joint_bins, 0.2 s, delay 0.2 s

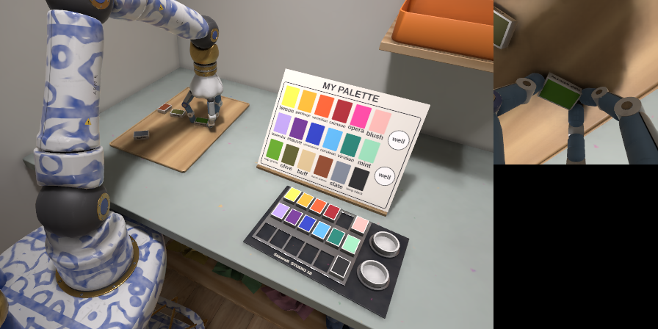R joints -18 25 -27 98 13 59 65, 524 -19 21, 1 0 -100, 21 -98 1, 31, tips 0 -45 147, 10 7 147, -12 7 148. Torso joints 372. Base. Camera -199 -407 540, 72 26 -64, 37 -93 4

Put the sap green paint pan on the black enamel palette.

128 127 128 127 127 130 128 29 128 128 128 128 128 128 128 128 128 128 128 128 128
